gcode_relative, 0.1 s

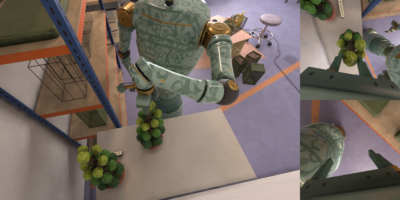R 28 -285 500, 0 1 -100, -1 -100 -1, 110. L 456 106 1170, 0 -1 -100, -95 -31 0, 44. Base. Camera 726 302 1715, -46 -31 -83, -49 87 -5

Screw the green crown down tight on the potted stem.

T2 G91 G1 X0.0 Y0.0 Z0.0 A0.0 B0.0 C0.0 S62.5
